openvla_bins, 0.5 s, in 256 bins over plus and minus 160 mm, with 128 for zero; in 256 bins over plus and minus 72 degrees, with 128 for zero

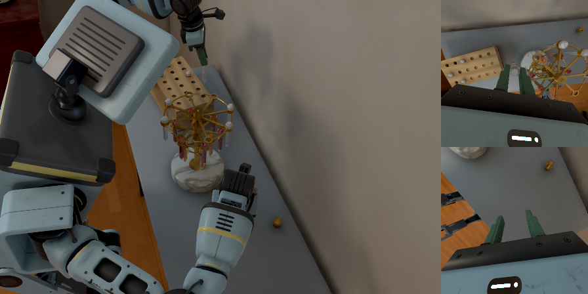R 32 185 1185, -3 46 89, 100 9 -1, 45. L -53 -279 1408, 22 66 72, 0 74 -67, 20. Base. Camera 1220, 5 -67 -74

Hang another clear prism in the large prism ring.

128 128 128 128 128 128 105 153 157 85 128 124 123 0 128 128 128
